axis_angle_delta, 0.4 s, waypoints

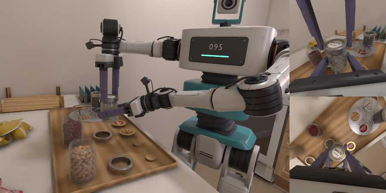R 370 -317 164, 0 1 -100, -95 -30 0, 72. L 375 -331 96, 35 -87 -34, -93 -37 0, 70. Base. Camera 854 227 348, -77 -59 -24, -62 79 6

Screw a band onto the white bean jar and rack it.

right position: 0.0 0.0 0.1; rotation: 0.00 0.00 -1.00 47.6; gripper: 6.6
left position: 0.0 0.1 0.0; rotation: -0.47 0.27 0.84 0.4; gripper: 5.5
base: 0.0 0.0 0.0
